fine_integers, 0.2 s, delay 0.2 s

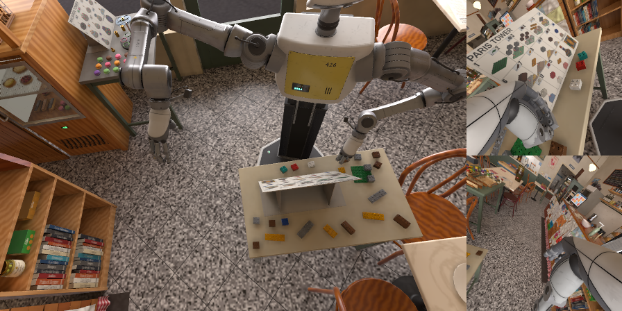R 503 -439 556, 0 0 -100, 100 0 0, 104, tips 9 -10 133, 25 112 135, 6 113 135, -11 113 131. L 161 228 78, 0 0 -100, -95 32 0, 25, tips 15 -30 134, 26 -71 135, 7 -71 135, -11 -45 61. Base. Camera 834 -46 1268, -42 -21 -88, -26 96 -11
50282,-43927,55634,-22192,-22231,-49,10370,876,-997,13307,2487,11226,13492,649,11269,13534,-1136,11309,13134,16100,22812,7837,-18306,25495,3,2549,1513,-2961,13395,2583,-7117,13521,656,-7143,13477,-1055,-4499,6093,0,0,0

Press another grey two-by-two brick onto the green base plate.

50289,-43911,55627,-22194,-22234,-36,10370,877,-993,13308,2491,11222,13493,654,11266,13535,-1140,11305,13136,16742,26796,8066,-14607,27820,-27,1092,1814,-6263,12191,2356,-5439,12944,579,-5560,12793,-1104,-4615,6037,4,1,-3
